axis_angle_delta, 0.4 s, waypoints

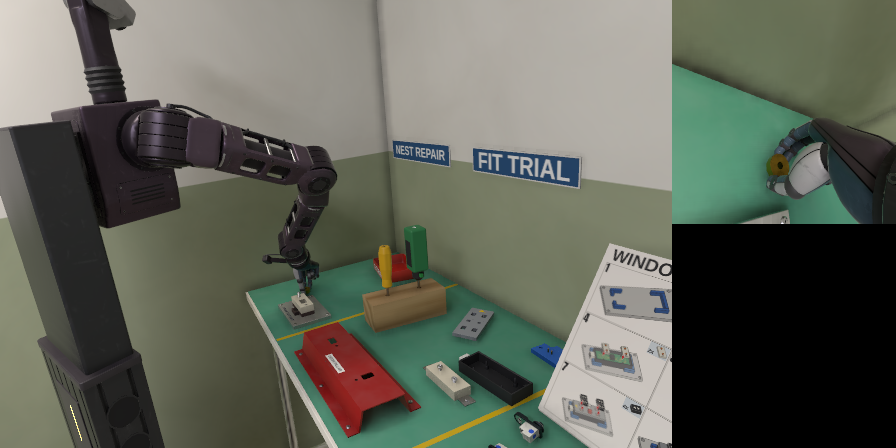R 468 -6 15, 0 0 -100, 86 51 0, 24, tips 12 21 105, 21 57 105, 5 57 106, -8 36 47, -18 35 43. Base. Camera -312 -929 549, 68 67 -28, 67 -73 -11

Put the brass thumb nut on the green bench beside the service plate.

position: 0.0 0.0 1.7; gripper: 5.0; thumb: 0.0 -1.7 -0.1; index: 0.0 1.8 -0.1; middle: 0.0 1.9 -0.1; ring: 0.0 -0.2 0.2; little: 0.0 -0.2 0.2
base: 0.0 0.0 0.0
